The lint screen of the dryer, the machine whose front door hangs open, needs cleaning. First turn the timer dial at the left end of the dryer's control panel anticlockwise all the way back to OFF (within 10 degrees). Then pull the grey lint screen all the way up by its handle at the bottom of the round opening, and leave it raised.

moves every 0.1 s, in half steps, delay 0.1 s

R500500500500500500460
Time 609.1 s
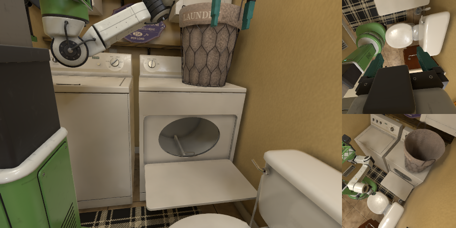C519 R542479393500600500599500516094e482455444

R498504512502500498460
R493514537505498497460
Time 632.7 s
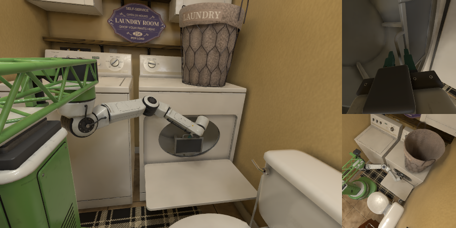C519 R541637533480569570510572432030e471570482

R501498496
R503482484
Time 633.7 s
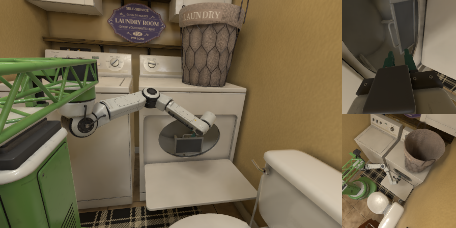C519 R543621506480569570511572432030e473557479

R497486461
R498494479
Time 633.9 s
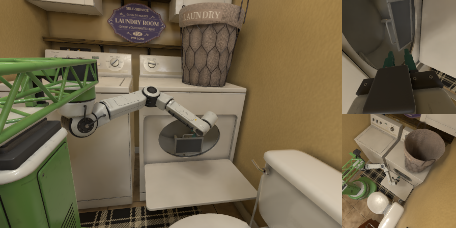C519 R542620500480569570511572432030e474555478

hold
hold
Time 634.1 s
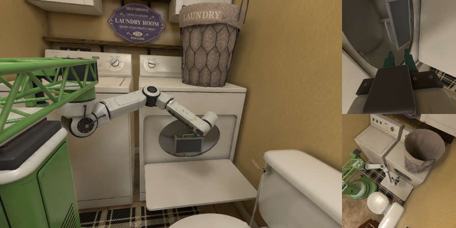C519 R542619499480569570511572432030e474554477

hold
hold
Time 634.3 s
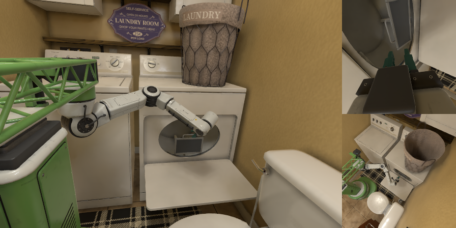C519 R542619499480569570511572432030e474554477

hold
hold
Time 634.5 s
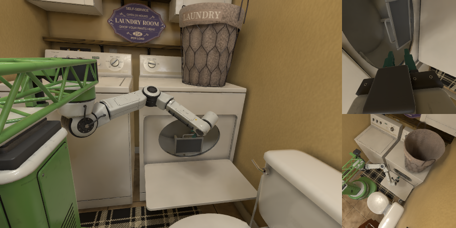C519 R542619499480569570511572432030e474554477

hold
hold
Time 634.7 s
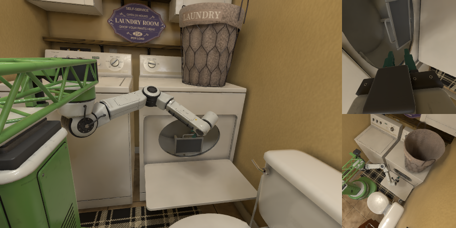C519 R542619499480569570511572432030e474554477

hold
hold
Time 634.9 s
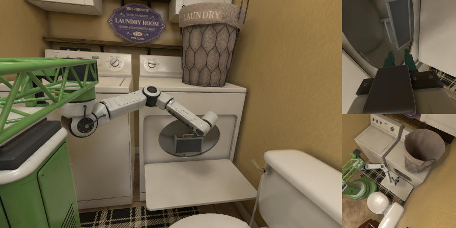C519 R542619499480569570511572432030e474554477

done
